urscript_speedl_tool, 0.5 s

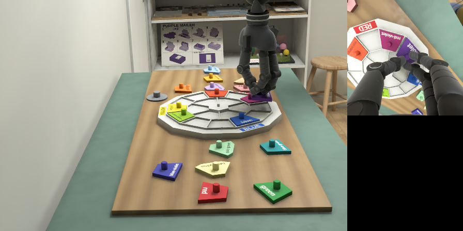R 211 417 1266, 0 100 0, 63 0 -78, 0, tips 0 -9 176, 15 18 178, -15 4 175. Base. Camera 510, -2 36 93, 100 4 0

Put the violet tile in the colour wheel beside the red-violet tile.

speedl(in_tool([-0.002, -0.004, 0.024, 0.00, 0.00, -0.08]), a=5)
rq_move(255)
set_thumb([0.000, 0.000, 0.000])
set_index([0.000, 0.000, 0.000])
set_middle([0.000, 0.000, 0.000])
set_base([0.000, 0.000, 0.000])
